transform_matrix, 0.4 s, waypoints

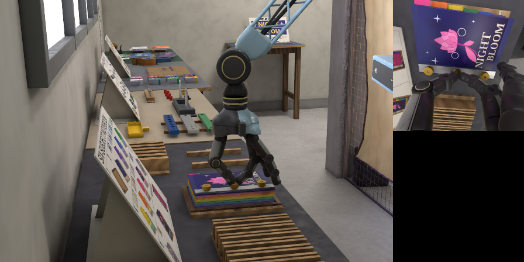R 599 386 86, 0 1 -100, -95 -30 0, 0, tips 0 -12 173, 30 95 176, 0 10 175, -30 95 176. Camera 561 1594 526, 11 -96 -26, -99 -10 -2
matrix: 0.302 -0.953 -0.001 0.599 -0.953 -0.302 0.007 0.386 -0.007 -0.001 -1.000 0.086; gripper: 0.000; thumb: 0.000 -0.012 0.173; index: 0.030 0.095 0.176; middle: 0.000 0.010 0.175; ring: -0.030 0.095 0.176

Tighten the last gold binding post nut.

matrix: 0.267 -0.964 -0.007 0.601 -0.964 -0.267 0.001 0.385 -0.003 0.006 -1.000 0.082; gripper: 0.001; thumb: 0.000 -0.007 0.170; index: 0.030 0.103 0.172; middle: 0.000 -0.003 0.168; ring: -0.030 0.102 0.172
